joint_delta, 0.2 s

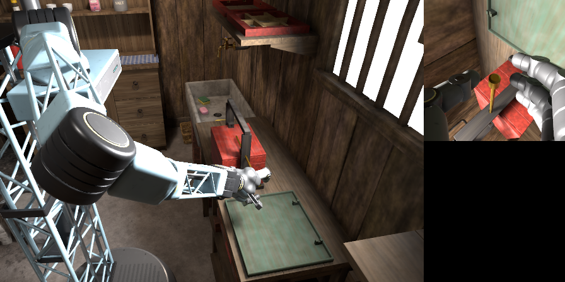R joints 68 94 45 113 -31 -7 128, 650 -20 194, 54 58 -61, -71 -8 -70, 42, tips 0 -33 176, 30 32 178, 0 33 178, -30 46 178. Torso joints 888. Base. Camera 449 -827 937, 4 83 -56, 100 -5 -1

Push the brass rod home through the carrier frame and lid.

R500500500500500500500482t500512500i500500500m500494501r500500500 B500500500
